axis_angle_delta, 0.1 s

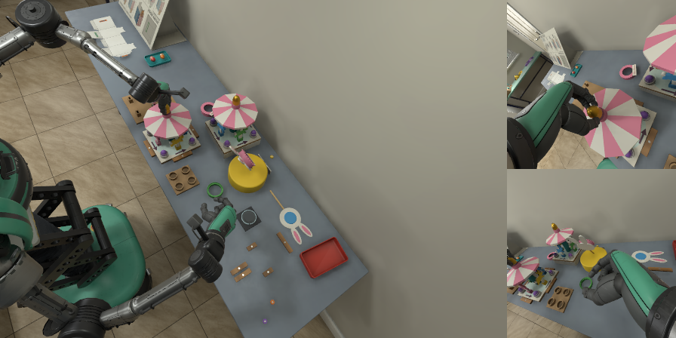R 519 -290 189, -2 79 -61, 100 2 0, 12, tips 15 27 124, 15 66 125, 6 44 74, -10 40 66, -21 39 60. L 546 98 192, 0 1 -100, -51 -86 -1, 18, tips 14 -30 124, 24 -64 125, 6 -62 125, -10 -42 56, -22 -42 51. Base. Camera 374 -568 950, 36 36 -86, 84 -53 13

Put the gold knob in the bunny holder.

right position: 0.0 0.0 0.0; gripper: 1.2; thumb: 0.0 0.0 -0.1; index: 0.0 0.1 0.0; middle: 0.0 0.0 0.0; ring: 0.0 0.0 0.0; little: 0.0 0.0 0.0
left position: 0.1 -0.1 0.4; rotation: -0.15 0.59 -0.80 0.2; gripper: 0.3; thumb: 0.4 -2.2 -0.8; index: -0.2 1.3 -0.4; middle: 0.0 0.9 -0.4; ring: 0.0 0.1 0.1; little: 0.0 0.0 0.0
base: 0.0 0.0 0.0
